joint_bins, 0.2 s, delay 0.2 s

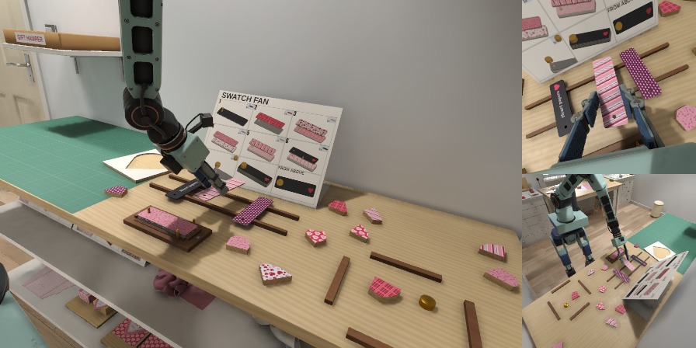R joints -17 45 18 119 57 -35 146, 556 215 82, 63 -1 -78, -3 -100 -1, 44. Torso joints 410. Camera 70 -263 413, 76 52 -40, 59 -80 7

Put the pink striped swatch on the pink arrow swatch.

115 135 134 111 178 100 131 64 128
